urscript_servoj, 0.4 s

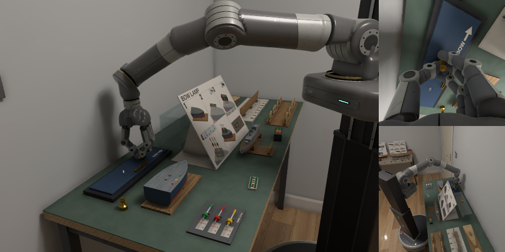R joints 8 78 -48 62 32 76 130, 641 -356 858, -6 3 -100, -89 46 7, 6, tips 0 -14 175, 30 -1 174, 0 15 179, -30 -1 174. Torso joints 867. Base. Camera 820 664 1334, -33 -88 -35, -93 36 -2
servoj([0.1483, 1.3676, -0.8333, 1.0772, 0.5644, 1.3242, 2.2753])
rq_move(245)
set_thumb([0.000, -0.014, 0.175])
set_index([0.030, -0.001, 0.174])
set_middle([0.000, 0.015, 0.179])
set_ring([-0.030, -0.001, 0.174])
set_torso([0.867])
set_base([0.000, 0.000, 0.0000])

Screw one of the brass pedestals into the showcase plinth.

servoj([0.1124, 1.4132, -0.9550, 1.1136, 0.7372, 1.3934, 2.9358])
rq_move(255)
set_thumb([0.000, 0.004, 0.167])
set_middle([0.000, -0.004, 0.172])
set_base([0.000, 0.000, 0.0002])
